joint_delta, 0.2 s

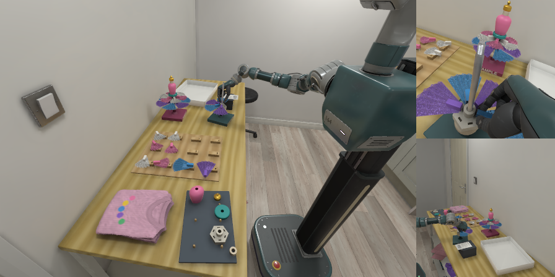R joints -30 61 44 81 98 -63 -16, 398 -571 117, 13 40 -91, 98 -21 5, 0, tips 15 35 124, 16 57 126, 7 44 65, -10 42 58, -22 41 53. Torso joints 706. Base. Camera 555 506 634, -6 -80 -60, -100 5 2

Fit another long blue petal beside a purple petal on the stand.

R559543433421576447375499t500505499i501495499r500500501l500500500 T499
